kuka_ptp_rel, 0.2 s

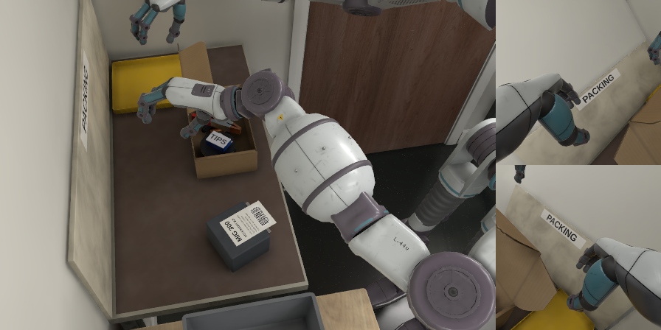R joints 5 50 29 86 82 -54 -39, 605 -721 1029, 42 7 -90, 89 16 43, 69, tips 21 14 153, 30 102 155, 6 103 154. L joints 74 8 -79 95 11 -56 61, 696 -329 1119, 44 -29 -85, -68 51 -53, 65, tips 21 -14 153, 29 -100 155, 6 -100 154. Torso joints 565. Base. Camera 835 374 1888, -25 -55 -80, -91 42 0

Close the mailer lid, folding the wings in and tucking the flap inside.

R: PTP_REL {A1 0.02, A2 -0.10, A3 -0.21, A4 -0.09, A5 -0.13, A6 0.09, A7 -0.05}
R: GRIP(69.6)
L: PTP_REL {A1 -1.20, A2 -0.44, A3 -1.61, A4 -4.48, A5 1.82, A6 4.26, A7 -1.27}
L: GRIP(71.3)
L: SET_thumb({thumb_x -0.1, thumb_y -1.1, thumb_z 0.2})
